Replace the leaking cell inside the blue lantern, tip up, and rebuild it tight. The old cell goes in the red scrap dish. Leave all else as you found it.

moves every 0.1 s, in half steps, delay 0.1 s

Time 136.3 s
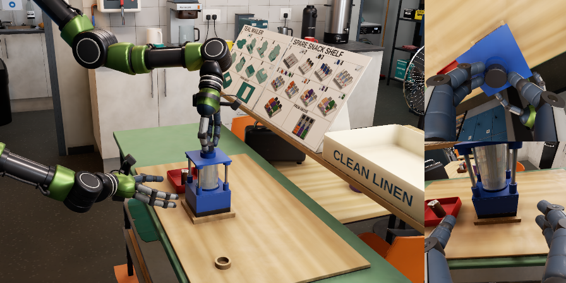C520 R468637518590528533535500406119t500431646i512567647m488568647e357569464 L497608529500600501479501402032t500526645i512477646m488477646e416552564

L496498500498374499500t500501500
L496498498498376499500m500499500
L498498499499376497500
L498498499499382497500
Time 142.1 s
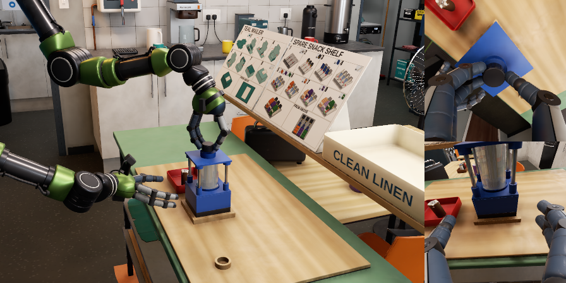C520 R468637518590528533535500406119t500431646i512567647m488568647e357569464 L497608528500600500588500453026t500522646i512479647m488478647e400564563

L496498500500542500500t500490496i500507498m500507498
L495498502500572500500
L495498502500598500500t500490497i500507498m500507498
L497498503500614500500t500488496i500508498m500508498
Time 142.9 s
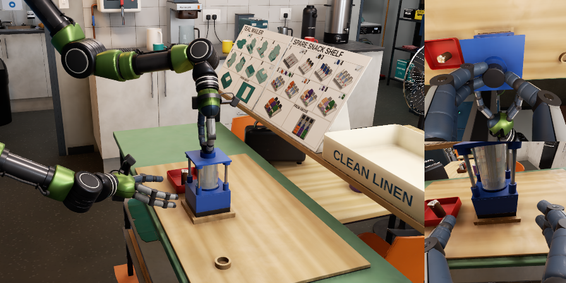C520 R468637518590528533535500406119t500431646i512567647m488568647e357569464 L497608528501600501509501400023t500520645i512481646m488480646e409558565

L497498503499626502500
L497496503499626502500
L497496503499626502500
L497496503499604502500
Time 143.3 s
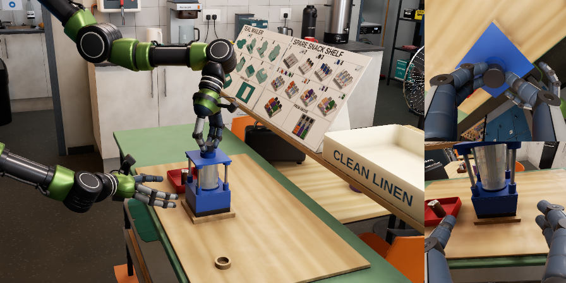C520 R468637518590528533535500406119t500431646i512567647m488568647e357569464 L497608528501600500439501421022t500520645i512481646m488480646e421546562

L497496503499566502500
hold
hold
hold
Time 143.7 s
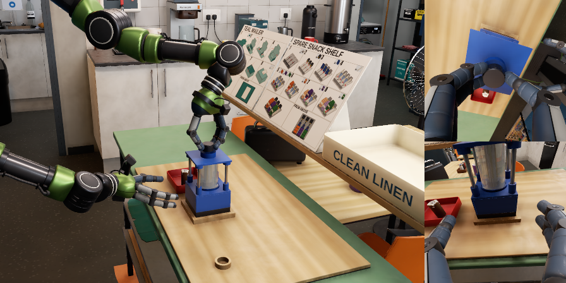C520 R468637518590528533535500406119t500431646i512567647m488568647e357569464 L496608528500600499414500449023t500520645i512481646m488480646e429537559

hold
L499496502502496501500t500490497i500506498m500507498
L499496502502490501500t500496499i500502499m500502499
L499498502500468500500t500501500i500499500m500499500
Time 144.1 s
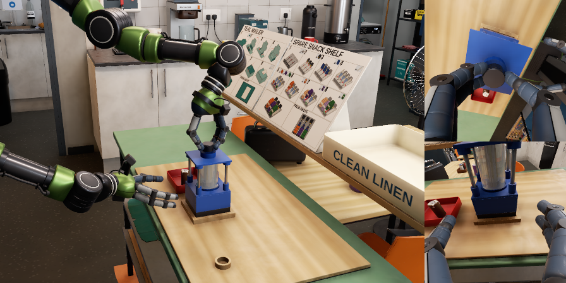C520 R468637518590528533535500406119t500431646i512567647m488568647e357569464 L497608528500600500414500448023t500520645i512481646m488480646e429536559

L499498502501442498500t500502500i500498500m500498500
L497498501501414498500t500503500i500496500m500497500
L497498501498392499500t500502500i500496500m500496500
L495498502498380499500t500502499i500497500m500498500
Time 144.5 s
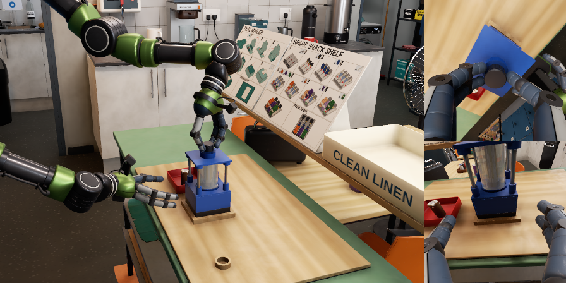C520 R468637518590528533535500406119t500431646i512567647m488568647e357569464 L497608528501600501438501421029t500524645i512479646m488477646e425542561

L495498502498376499500
L496498500498374499500
L496498500498374499500t500501500i500498500m500499500
L496498500498374499500t500501501
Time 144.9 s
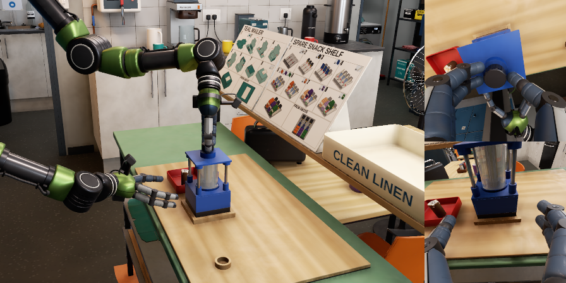C520 R468637518590528533535500406119t500431646i512567647m488568647e357569464 L497608529500600501507501400033t500526644i512476646m488476646e413555564

L496498500498376499500i500498501
L496500498499376497500
L498500499499382497500m500499500
L498498499500416496500
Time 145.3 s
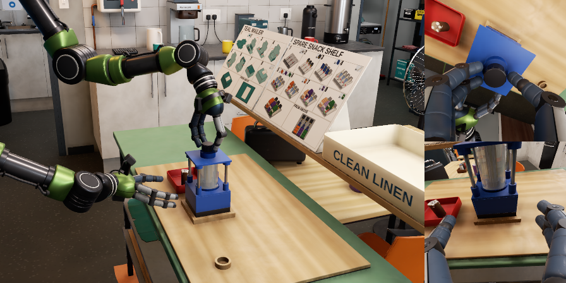C520 R468637518590528533535500406119t500431646i512567647m488568647e357569464 L497608529499600501572501431035t500527645i512474647m488475646e403562564

L499496497499454497500
L498498499
hold
hold
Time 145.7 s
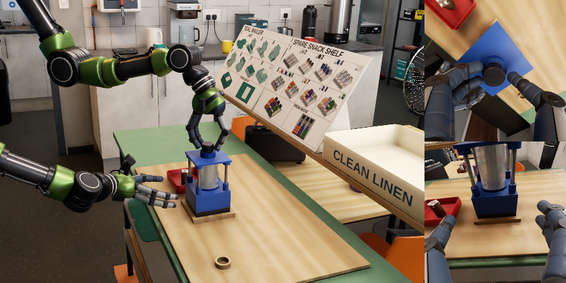C520 R468637518590528533535500406119t500431646i512567647m488568647e357569464 L497608528500600500589500454036t500527645i512474647m488474646e400564563

hold
L496500500501502498500t500495500i500506500m500504501
L495500502500504500500
L497500503500504500500t500495500i500505500m500505500
L497498503500510500500t500498499i500502499m500502499
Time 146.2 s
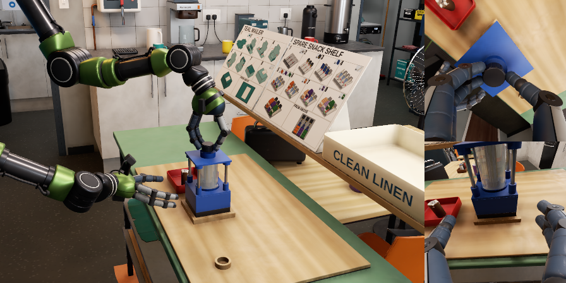C520 R468637518590528533535500406119t500431646i512567647m488568647e357569464 L497608529500600500588500453028t500523645i512478647m488477647e399564563

L497498501500530500500t500494498i500506498m500505498
L497498501500558500500t500488496i500510497m500508497
L497498501500586500500t500485495i500512496m500510497
L497498501500608500500
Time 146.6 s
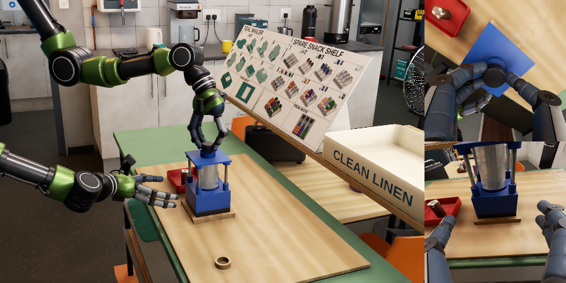C520 R468637518590528533535500406119t500431646i512567647m488568647e357569464 L497608529500600501576500435023t500520645i512480646m488481645e401563564

L497496501500620500500
L497496501498624499500
L497496501497626501500
L497496501497626501500m500509497
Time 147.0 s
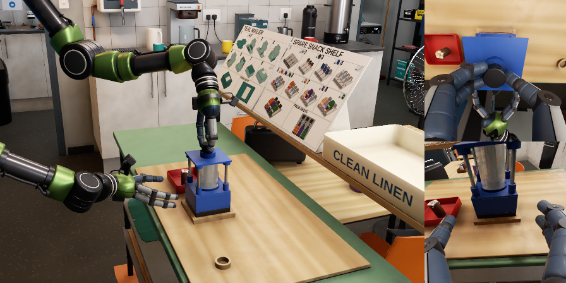C520 R468637518590528533535500406119t500431646i512567647m488568647e357569464 L497608528501600501518501402022t500520645i512481646m488481645e408559565

L497496503499626502500
L497496503499626502500
L497496503499628502500
L497496503499620502500
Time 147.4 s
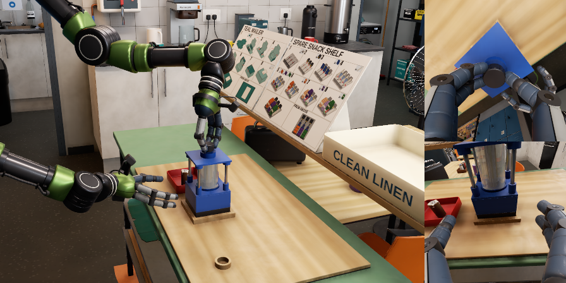C520 R468637518590528533535500406119t500431646i512567647m488568647e357569464 L497608528501600501447501415022t500520645i512481646m488481645e420548563

L495496502499586502500
hold
hold
hold
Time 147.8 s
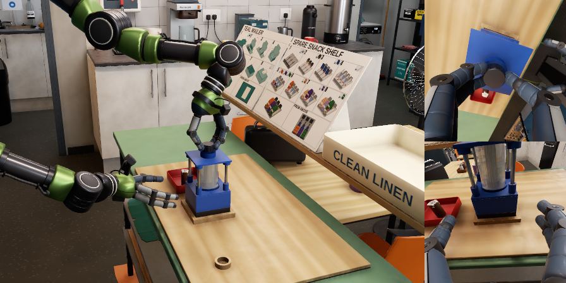C520 R468637518590528533535500406119t500431646i512567647m488568647e357569464 L497608528500600499414500448022t500520645i512481646m488481645e428537559

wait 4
L498494504
hold
hold
L498496504500498500500t500493498i500505499m500505499
L497496503500490500500t500501500i500501500m500501500
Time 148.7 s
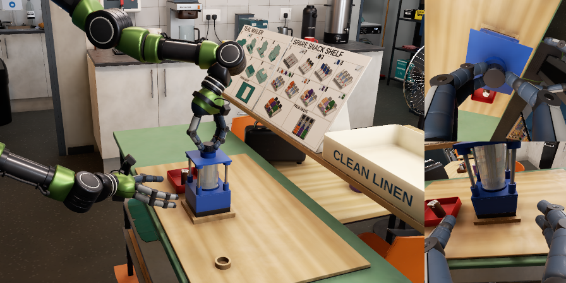C520 R468637518590528533535500406119t500431646i512567647m488568647e357569464 L497608528500600500414500449022t500520645i512481646m488481645e429536559

L497496503500468500500t500501500i500499500m500499500
L497496503500442500500t500502500i500497500m500497500
L497498501500414500500t500502500i500496500m500496500
L497498501500394500500i500496500
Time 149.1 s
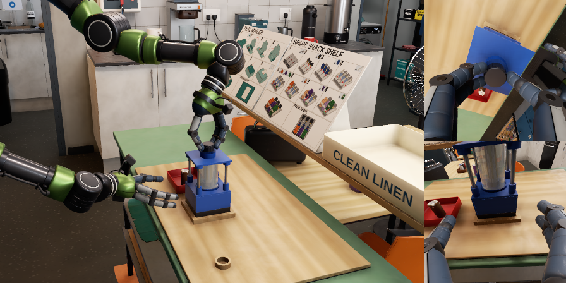C520 R468637518590528533535500406119t500431646i512567647m488568647e357569464 L497608529500600500423500436027t500524645i512480646m488480646e427540560

L497500501498382499500t500501499
L496498500498376499500
L496498500498374499500
L496498500498374499500
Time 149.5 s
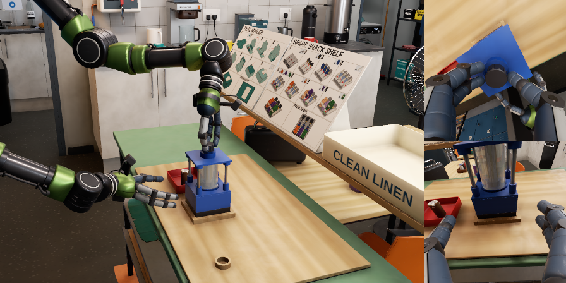C520 R468637518590528533535500406119t500431646i512567647m488568647e357569464 L497608529500600501479501402032t500526645i512476646m488477646e416552564

L496498500498374499500
L496498500499374497500t500500501i500499500m500499500
L498498499499374497500t500501501m500498500
L498498499499382497500i500498500
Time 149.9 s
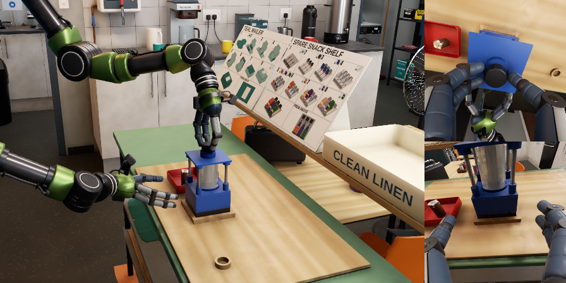C520 R468637518590528533535500406119t500431646i512567647m488568647e357569464 L497608529499600501551501414033t500526645i512476646m488477646e405561565

L499498497499416497500
L499498497499456497500
Lm500499500
Lt500501500
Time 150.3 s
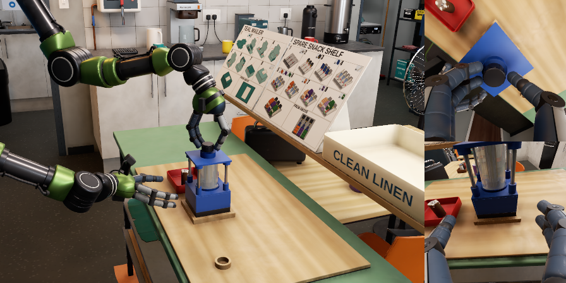C520 R468637518590528533535500406119t500431646i512567647m488568647e357569464 L497608529500600500588500452035t500526645i512474646m488475646e400563563

hold
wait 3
L496500500
hold
hold
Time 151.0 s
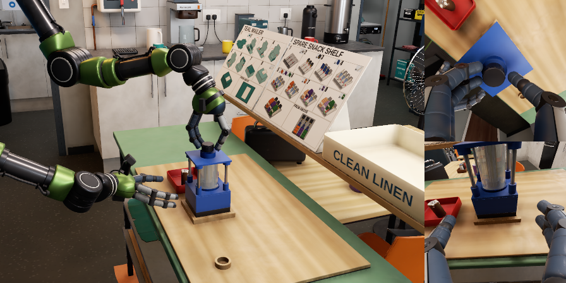C520 R468637518590528533535500406119t500431646i512567647m488568647e357569464 L497608529500600500589500454036t500527645i512474646m488474646e400564563

hold
Lt500496500i500504500m500503500
L497500501500502500500t500495500m500504500
L497500501500504500500t500495500i500504500
L497498501500510500500t500496500i500504500m500504500
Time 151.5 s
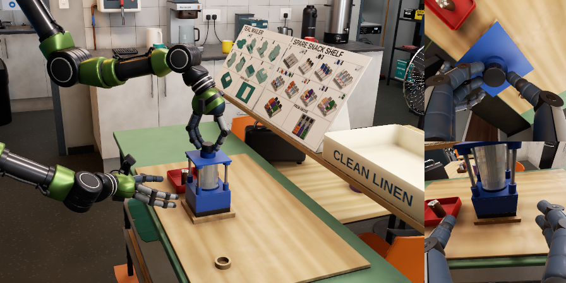C520 R468637518590528533535500406119t500431646i512567647m488568647e357569464 L497608529500600500588500453030t500524645i512477646m488477646e399564563

L497498501500530500500t500499500i500501500m500500501
L497498501500556500500t500493498i500505499m500504499
L496498500500586500500t500488495i500508497m500508497
L495500502500608500500t500488495i500508497m500509497
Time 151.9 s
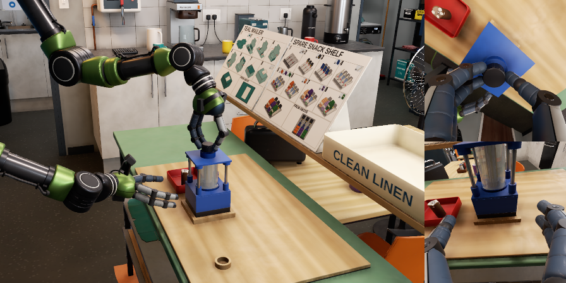C520 R468637518590528533535500406119t500431646i512567647m488568647e357569464 L497608529500600500576500436025t500521645i512480646m488479646e401563564

L495498502500620500500t500488496i500507498
L496498500498624499500t500487496i500508498m500509498
L496496500497626501500
L497498503497626501500
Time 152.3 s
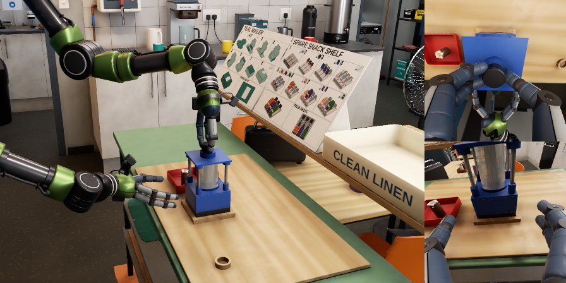C520 R468637518590528533535500406119t500431646i512567647m488568647e357569464 L497608528501600501518501402023t500520645i512481646m488480646e408559565

L497498503499628502500t500487495
L497498503499626502500
L497498503499626502500
L496496505499620502500
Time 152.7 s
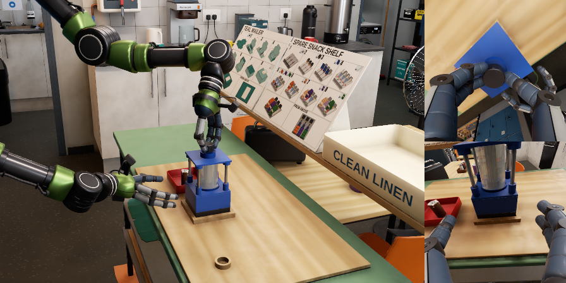C520 R468637518590528533535500406119t500431646i512567647m488568647e357569464 L497609528501600500446501416022t500520644i512482646m488480646e420548563

L496496505499586502500
L497496503501546503500
L497496503
hold
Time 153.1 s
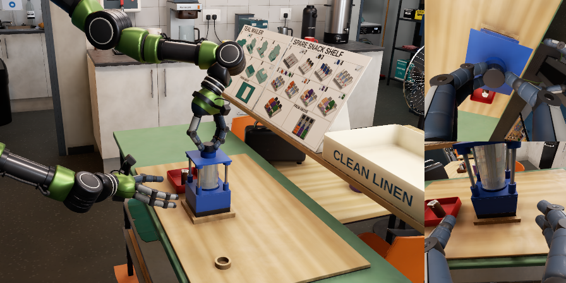C520 R468637518590528533535500406119t500431646i512567647m488568647e357569464 L497608528500600499414500449022t500520644i512481646m488480646e429537559

hold
hold
L497498503500496500500t500494498i500504499m500505499
L498498504500490500500t500501500i500501500m500501500
L498498504500468500500t500501500i500498500m500499500
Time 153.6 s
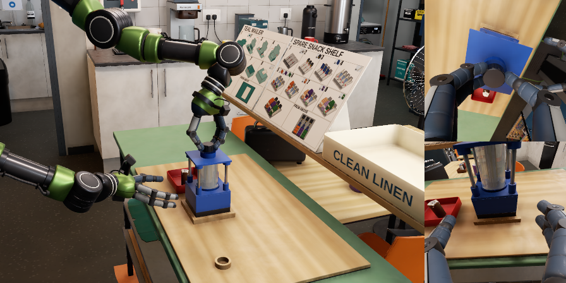C520 R468637518590528533535500406119t500431646i512567647m488568647e357569464 L496608528500600500414500449023t500520645i512481646m488480646e429536558

L497498503500442500500t500502500i500497500m500497500
L497498501498414499500t500502500i500495500m500495500
L497498501499392497500m500497500
L496498500498380499500i500498500m500498500
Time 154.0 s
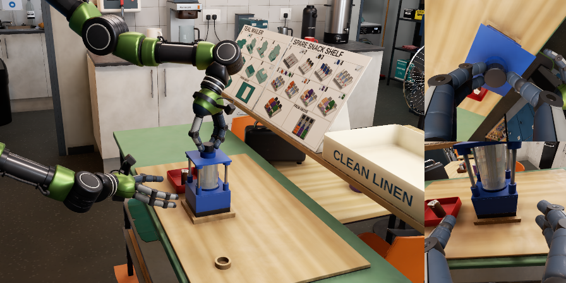C520 R468637518590528533535500406119t500431646i512567647m488568647e357569464 L497608529500600501432501426029t500524645i512479646m488477646e425542561

L496498500498376499500t500501499
L496498500498374499500
L496498500498374499500i500499500
L496498500498374499500t500501501i500498500m500499500
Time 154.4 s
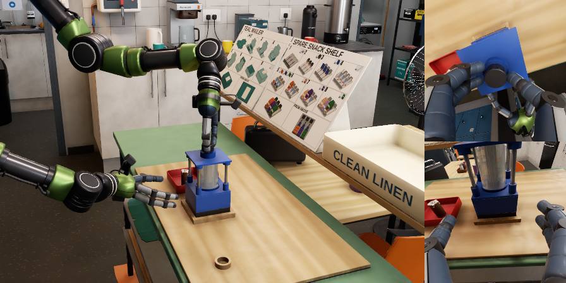C520 R468637518590528533535500406119t500431646i512567647m488568647e357569464 L497608529500600501498501400032t500525644i512477646m488475646e413555565

L498498499498376499500t500501501
L498498499499376497500t500501501
L498498499499382497500
L498498499499416497500
